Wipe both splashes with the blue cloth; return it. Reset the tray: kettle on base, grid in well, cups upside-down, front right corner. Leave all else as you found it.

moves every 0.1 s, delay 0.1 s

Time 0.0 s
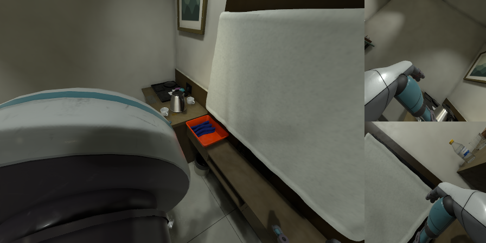C541 R591627264524507597597493477119t521486652i530630654m506630655e477655137 L465622400535510593587534464119t521513652i530370654m506370654e373616284 E570541

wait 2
B499502500
B499504500
B498506501
B498508501
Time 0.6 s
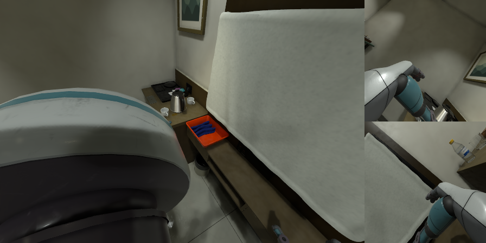C541 R591627264524507597597493477119t521486652i530630654m506630655e477655137 L465622400535510593587534464119t521513652i530370654m506370654e373616284 E570541

B497510501
B497512501
B496514501
B496515501
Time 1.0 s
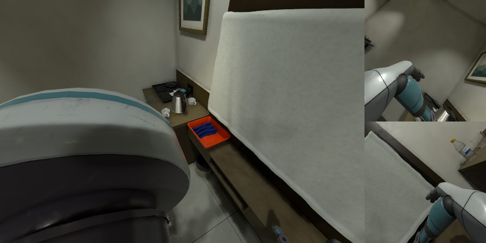C541 R591627264524507597597493477119t521486652i530630654m506630655e477655137 L465622400535510593587534464119t521513652i530370654m506370654e373616284 E570541

B495517501
B494519502
B493521502
B493523502
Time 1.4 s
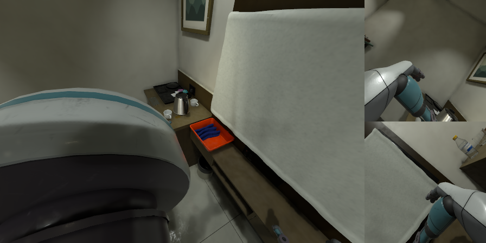C541 R591627264524507597597493477119t521486652i530630654m506630655e477655136 L465622400535510593587534464119t521513652i530370654m506370654e374616283 E570541

B493525502
B493526503
B492528503
B492529503
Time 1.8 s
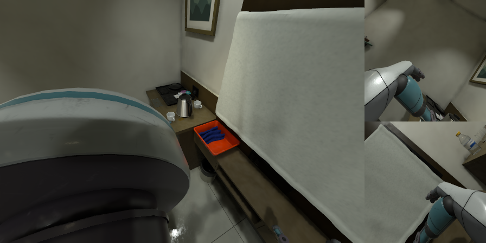C541 R591627264524507597597493477119t521486652i530630654m506630655e478655136 L465622400535510593587534464119t521513652i530370654m506370654e374616283 E570541

B491531502
B490532503
B490533503
B490534503
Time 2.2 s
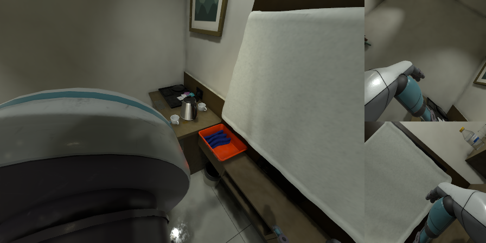C541 R591627264524507597597493477119t521486652i530630654m506630655e478655136 L465622400535510593587534464119t521513652i530370654m506370654e374616283 E570541

B490536503
B489537503
B489538503
B488539503
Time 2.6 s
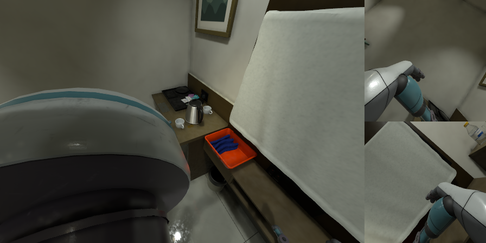C541 R591627264524507597597493477119t521486652i530630654m506630655e478655135 L465622400535510593587534464119t521513652i530370654m506370654e374616283 E570541

B488540504
B488541504
B488542504
B488542504
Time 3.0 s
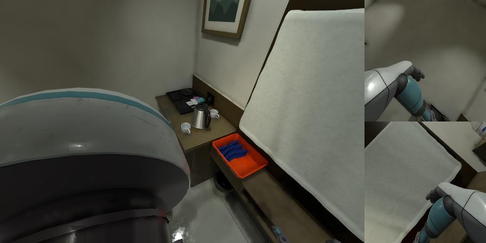C541 R591627264524507597597493477119t521486652i530630654m506630655e478655135 L465622400535510593587534464119t521513652i530370654m506370654e374616282 E570541

B488543504
B487543504
B487544504
B487544504
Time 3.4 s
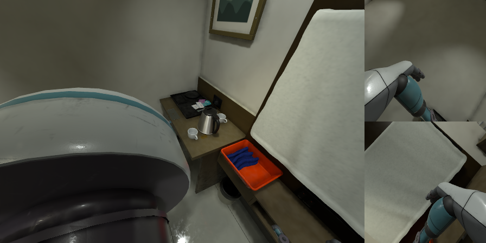C541 R591627264524507597597493477119t521486652i530630654m506630655e478655135 L465622400535510593587534464119t521513652i530370654m506370654e374615282 E570541

B487544504
B487544504
B487544504
B487544503
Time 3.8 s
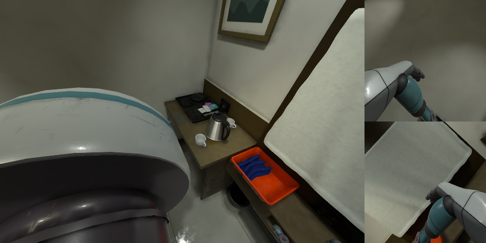C541 R591627264524507597597493477119t521486652i530630654m506630655e478655135 L465622400535510593587534464119t521513652i530370654m506370654e374615282 E570541

B487544503
B487543504
B488543504
B488543504
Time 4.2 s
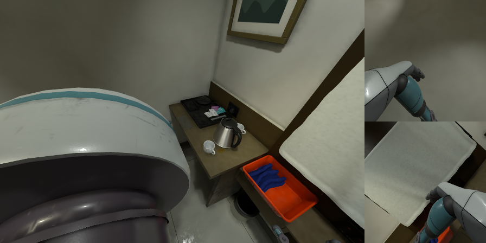C541 R591627264524507597597493477119t521486652i530630654m506630655e478655135 L465622400535510593587534464119t521513652i530370654m506370654e375616282 E570541

B488542504
B487541504
B488541504
B488540503
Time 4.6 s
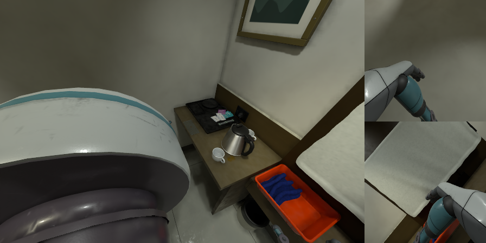C541 R591627264524507597597493477119t521486652i530630654m506630655e478655135 L465622400535510593587534464119t521513652i530370654m506370654e374615282 E570541

B489539503
B489538503
B489538504
B489536504
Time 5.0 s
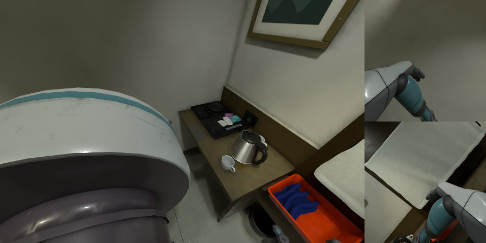C541 R591627264524507597597493477119t521486652i530630654m506630655e478655135 L465622400535510593587534464119t521513652i530370654m506370654e374615282 E570541

B490535503
B490534503
B491533503
B491531503
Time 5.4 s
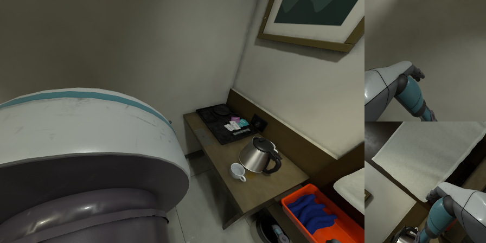C541 R591627264524507597597493477119t521486652i530630654m506630655e478655136 L465622400535510593587534464119t521513652i530370654m506370654e374615283 E570541

B491529502
B491528502
B492526502
B493525502
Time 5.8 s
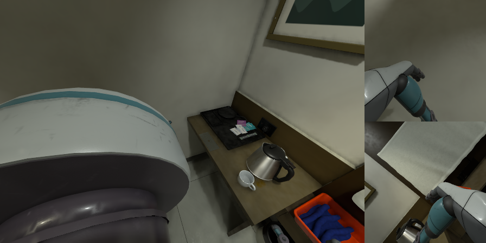C541 R591627264524507597597493477119t521486652i530630654m506630655e478655136 L465622400535510593587534464119t521513652i530370654m506370654e374616283 E570541

B494523502
B494521502
B494519502
B495518502
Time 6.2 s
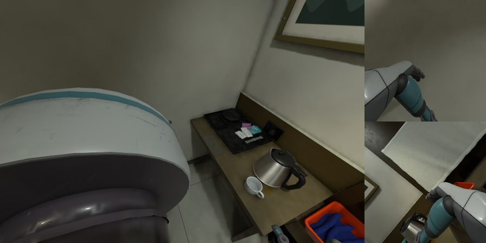C541 R591627264524507597597493477119t521486652i530630654m506630655e477655136 L465622399535510593587534464119t521513652i530370654m506370654e374615283 E570541

B496516502
B496514501
B496512501
B497510501
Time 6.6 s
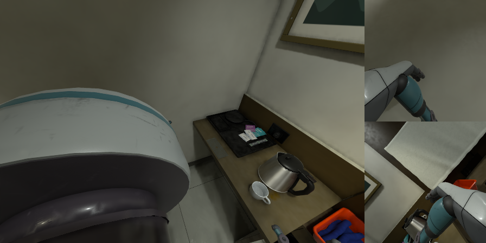C541 R591627264524507597597493477119t521486652i530630654m506630655e477655136 L465622399535510593587534464119t521513652i530370654m506370654e373615283 E570541

B498508501
B498506500
B499505500
hold
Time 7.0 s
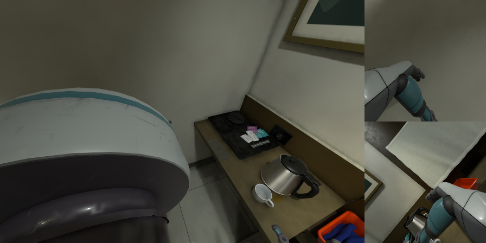C541 R591627264524507597597493477119t521486652i530630654m506630655e477655137 L465622400535510593587534464119t521513652i530370654m506370654e373616284 E570541

hold
hold
hold
hold
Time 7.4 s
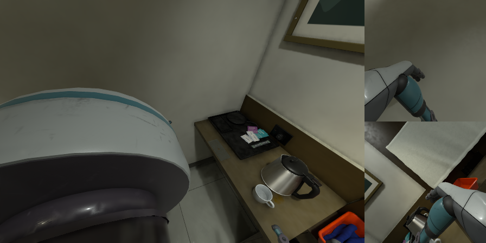C541 R591627264524507597597493477119t521486652i530630654m506630655e477655137 L465622400535510593587534464119t521513652i530370654m506370654e373616284 E570541

hold
hold
Le505507490
Le509514481
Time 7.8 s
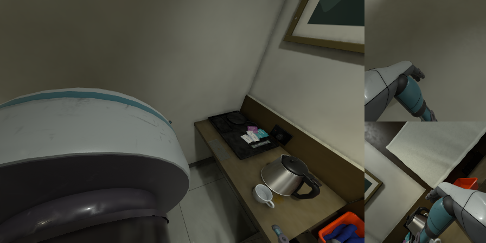C541 R591627264524507597597493477119t521486652i530630654m506630655e477655137 L465622400535510593587534464119t521513652i530370654m506370654e373616284 E570541

Le512517477
Le512516477
R509501494495503497500 L510506499502505495500e518520476
R522504486487508494500 L524516499506511489500e517520484
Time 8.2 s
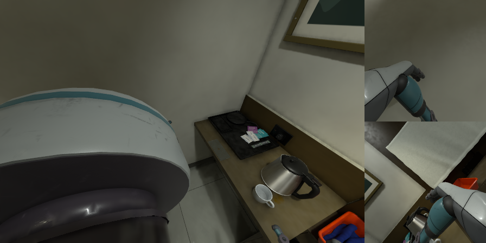C541 R591627264524507597597492477119t521486652i530630654m506630655e477655137 L466622400535510593587534464119t521513652i530370654m506370654e377621276 E570541

R538506475478514491500 L541527497509519482500e515517499
R548506467471519490500 L553534495511526476500e512513516
R553505460467521490500 L560538492511531475500e509509530
R554502457467522492500 L562537488511535476500e506504545
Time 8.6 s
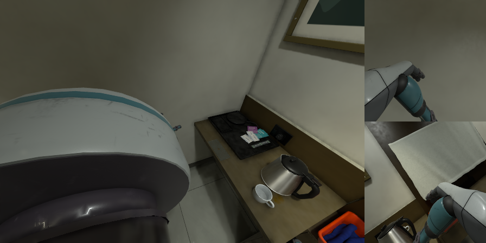C541 R608631253545532583588471464119t521486652i530630654m506630655e482657139 L484632398559485579580517443119t521514652i530370654m506370654e384629275 E570541

R556496456468522496500 L564524484514538482500e504498563
R557491458469522501500 L564509482519538489500e506492579
R559483464474518507500e567512529 L557485485525530497500
R559479472481513514500e577507534 L545465488529520502500
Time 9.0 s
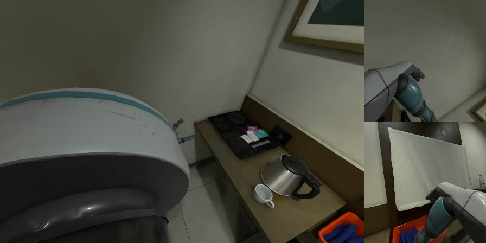C541 R631630234566559547575449458119t521486652i530630654m506630655e499661143 L510638389582456536548519414119t521514652i530370654m506370654e387630297 E570541

R557476474488506519500e581501536 L536451488530511504500
R555471469494499521500e584493525 L532444485530507503500
R550466462498493521500e583482505 L531440482530505503500
R541461452501488516500e572474475 L532439478529506503500
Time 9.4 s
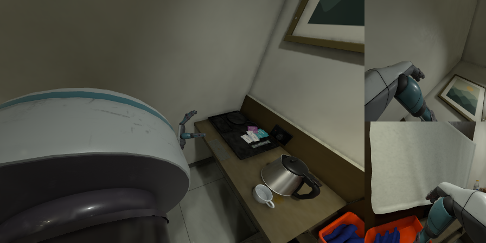C541 R653621222550580534585463461119t521486652i530630654m506630654e530661155 L525618383588452505534555424119t521514652i530370654m506370654e392626319 E570541

R530458444502484508500 L534438473527507504500
R516462440500481498500 L538443468524509507500
R506465444498481490500 L543448465521510511500
R498475458497484488500 L552458467516511518500
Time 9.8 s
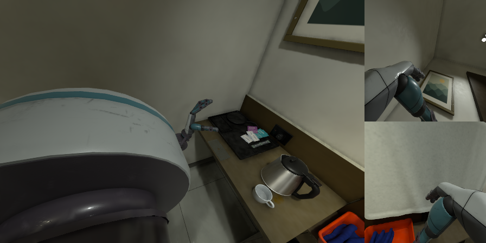C541 R663605201535584543594470483119t521486652i530630654m506630654e551651140 L540596371591462481522581445119t521514652i530370654m506370654e394618335 E570541

R496484474498488489500 L558468473510509523500
R497494490499494493500 L558480488502503526500
R500499498500498497500 L555490501496497526500
L546495507494494524500e518523497
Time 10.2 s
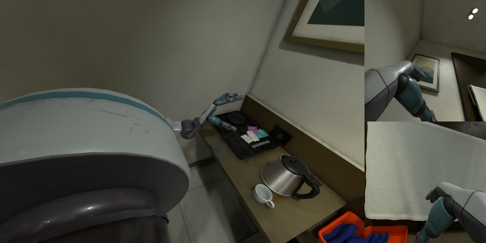C541 R663599192539580546591458497119t521486652i530630654m506630654e545645123 L563586362595494470490588453119t521514652i530370654m506370654e399606353 E570541

R500500500 L532497508494493517500e518537484
L519499509495493512500e519550469
L514500510496493509500
L513500510496493509500
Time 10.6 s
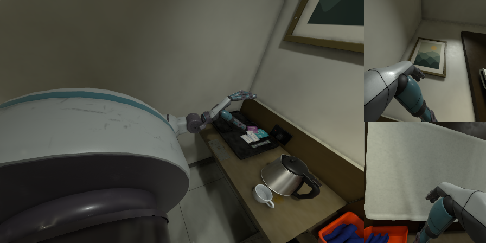C541 R663599192539580546591458497119t521486652i530630654m506630654e545646123 L575586366596514477475580445119t521514652i530370654m506370654e406618349 E570541

L515500510496494509500e553574441
L515501510496494509500e559561449
L515500510496493509500e556544463
L519502510495492513500e559533477
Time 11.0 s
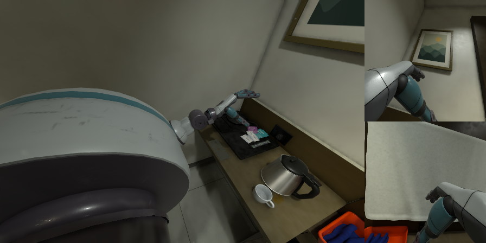C541 R663599192539580546591458497119t521486652i530630654m506630654e545645123 L581587370595525484470573439119t521514652i530370654m506370654e425644329 E570541

L527500511496491520500e561517504
L533500513495489527500e557497535
L532497505498492530500e544475564
L527492490502500531500e534455581
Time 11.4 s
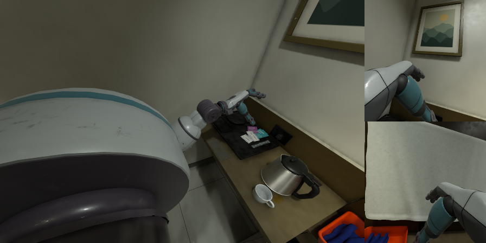C541 R663599192539580546591458497119t521486652i530630654m506630654e545646123 L592588375586551493460558429119t521514652i530370654m506370654e448652329 E570541

L520490478505507529500e527448578
L513489476506510523500e522451563
L507493481505509515500
R500501499
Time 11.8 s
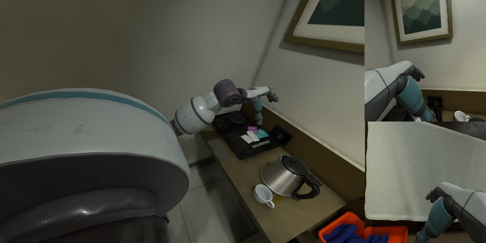C541 R663599192539580546591458497119t521486652i530630654m506630654e545645123 L599586368562578491436544437119t521514652i530370654m506370654e460634357 E570541

L500499497500502502500
hold
hold
hold
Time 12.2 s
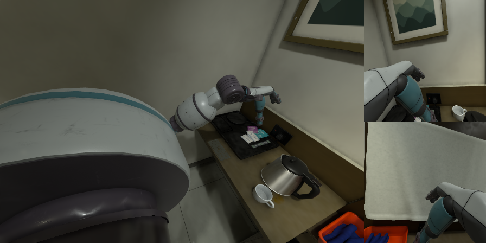C541 R663599192539580546591458497119t521486652i530630654m506630654e545646123 L599586366559580490433542439119t521514652i530370654m506370654e462630362 E570541

B501504500
B503512500
B504521500
B506528500
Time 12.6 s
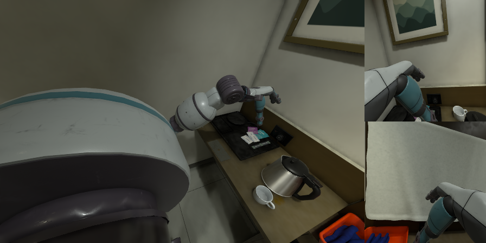C540 R663599192539580546591458497119t521486652i530630654m506630654e545646123 L599585366559580490433542439119t521514652i530370654m506370654e462630363 E570541

B507532499
B507533499
B507531499
B506527500
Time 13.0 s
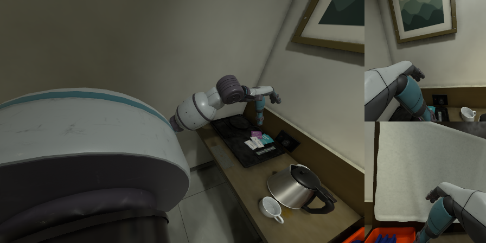C541 R663599192539580546591458497119t521486652i530630654m506630654e545646121 L599586366559580490433542439119t521514652i530370654m506370654e462630360 E570541

B505521500
B503513500
L500499498
hold
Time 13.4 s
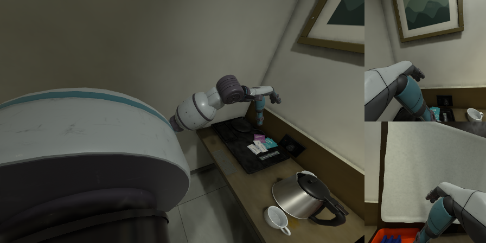C541 R663599191539580545591458497119t521486652i530630654m506630654e545645121 L599586366559580490433542439119t521514652i530370654m506370654e462630361 E570541

hold
hold
hold
hold
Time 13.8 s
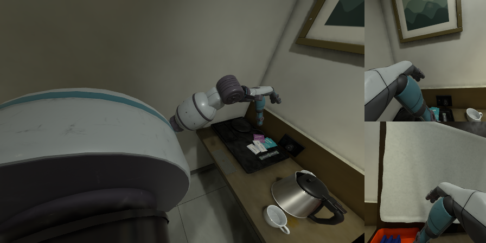C541 R663599192539580546591458497119t521486652i530630654m506630654e545646123 L599585366559580490433542439119t521514652i530370654m506370654e462630363 E570541

hold
hold
hold
hold
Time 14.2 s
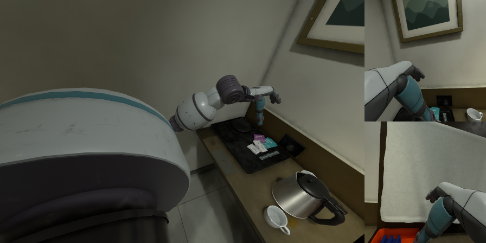C541 R663599192539580546591458497119t521486652i530630654m506630654e545646123 L599586366559580490433542439119t521514652i530370654m506370654e462630362 E570541

hold
E488500
E464501
E431501
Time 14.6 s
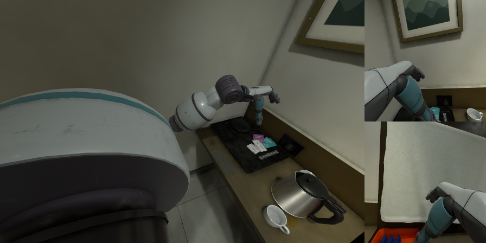C541 R663599195538580546591458498119t521486652i530630654m506630654e547646123 L597586368559580491434542438119t521514652i530370654m506370654e459630361 E569541

E397502
E369502
E351502
E345502
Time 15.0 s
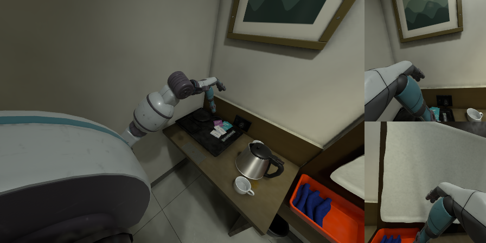C541 R665599262516580558584458535119t521486652i530630654m506630654e586645151 L535585395558580515464542417119t521514652i530370654m506370654e411630334 E546541

E351502
E369502
E398502
E435501
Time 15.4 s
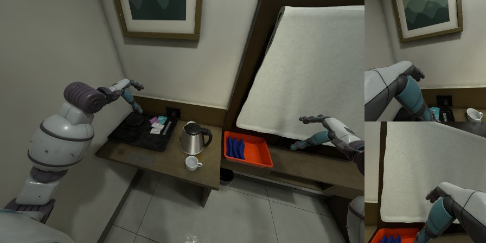C542 R619599350481580557550458576119t521486652i530630654m506630654e617645213 L437585385539580545517542411119t521514652i530370654m506370654e369630266 E512542

hold
hold
hold
hold
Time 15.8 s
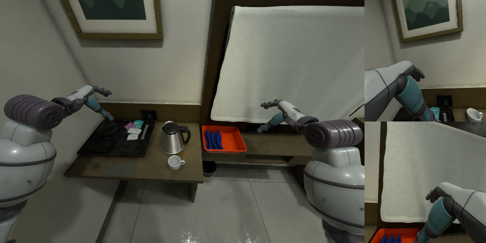C542 R598599367472580553537458583119t521486652i530630654m506630654e618645232 L412585373531580551532542415119t521514652i530370654m506370654e365630244 E502542

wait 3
Rt513508503i501506498m500502500
Rt553539499i502518492m500513498
Rt573576480i505536478m500531493
Rt556603454i507540470m500548479
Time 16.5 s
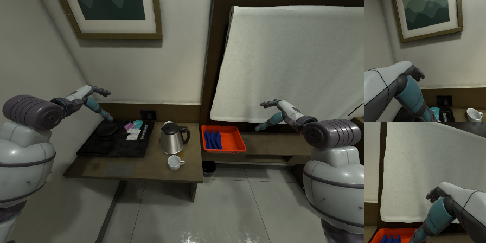C542 R598599368472580553536458583118t541497655i531636651m506634654e618645233 L412585373531580551532542415119t521514652i530370654m506370654e365630244 E502542

Rt503605442i505529474m501543475
Rt477571457i503512487
Rt480529483i501503496
Rt489507498i500493506m500499500
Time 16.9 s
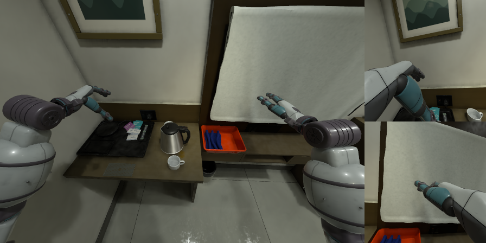C542 R598599368472580553536458583042t587618596i537676621m506686630e618645233 L412585373531580551532542415119t521514652i530370654m506370654e365630244 E502542

Rt499499501i498470517m500480513
Rt503497502i496445515m500449519
Rt503495504i497444504m500435511
Rt505494504i498457493m500444495
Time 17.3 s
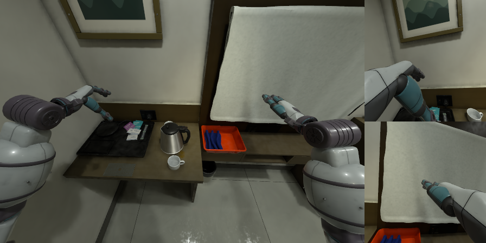C542 R598599368472580553536458583010t578624595i535644638m507664643e618645233 L412585373531580551532542415119t521514652i530370654m506370654e365630244 E502542

Rm500468491
Rt503498500i500491496
Rt501499500m500495498
R499501500i500499499
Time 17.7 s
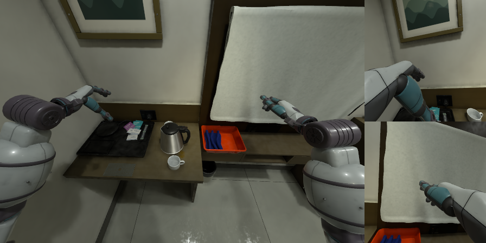C542 R598599368472580553536458583000t583618598i533602631m507607638e618645233 L412585373531580551532542415119t521514652i530370654m506370654e365630244 E502542

R489508502500499505500
R475519505500497511500
R462530509501496516500
R455535510501495519500
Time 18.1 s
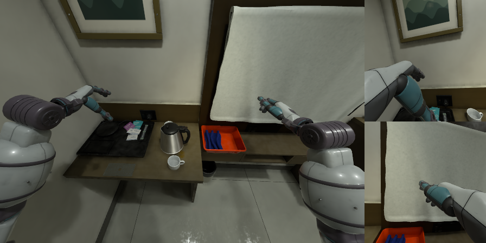C542 R593602368465578552538461584000t583618598i533601630m507605637e614648232 L412585373531580551532542415119t521514652i530370654m506370654e365630244 E502542

R451538511501495521500
R450538510501494522500
R450539510501494522500
R450539510501495521500
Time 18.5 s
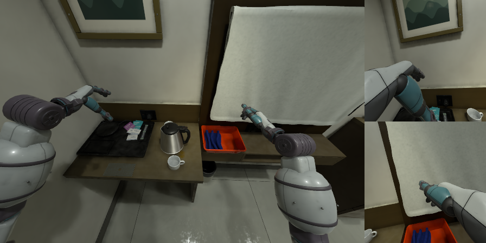C542 R573616372441564549541471587000t583618598i533601630m507605637e597657229 L412585373531580551532542415119t521514652i530370654m506370654e365630244 E502542

R450539511501495521500e455514490
R449539511501495521500e475508489
R449539511501495522500e487504490
R450540510501495522500e495501493
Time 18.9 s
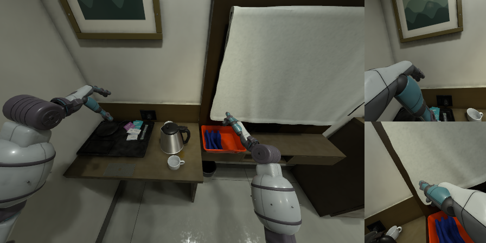C542 R551630377421543544541483590000t583618598i533601630m507605637e581662224 L412585373531580551532542415119t521514652i530370654m506370654e365630244 E502542

R450539510501495521500e502499498
R451537510501495519500e501500504
R456532508501496515500
R461526505501498510500
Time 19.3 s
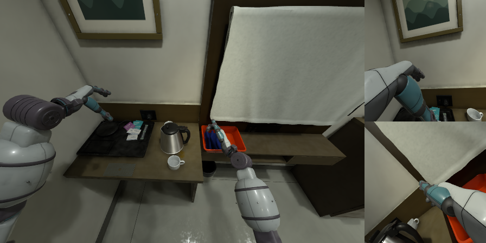C542 R531645381409518538538493592000t583618598i533601630m507605637e581662224 L412585373531580551532542415119t521514652i530370654m506370654e365630244 E502542

R467517503500499506500e492501505
R472513501e502499506
R484507501e507498505
R494504500e504499502
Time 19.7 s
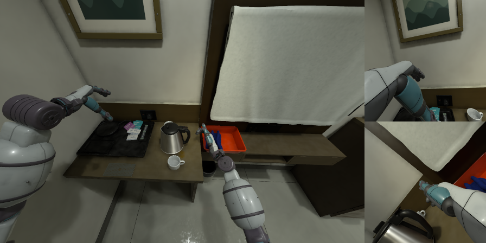C542 R517652382407508536536497593000t583618598i533601630m507605637e578663226 L412585373531580551532542415119t521514652i530370654m506370654e365630244 E502542

Re501499501
hold
hold
R490495498501501500500e494502498
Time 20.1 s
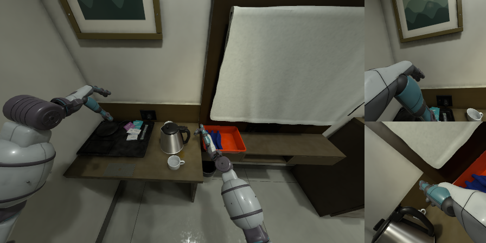C542 R515654382407508536536497593000t583618598i533601630m507605637e579662226 L412585373531580551532542415119t521514652i530370654m506370654e365630244 E502542

R480491496501503500500e484504495
R474490496500504500500e478505494
R475491497500503500500e479504497
R476495500e486502501
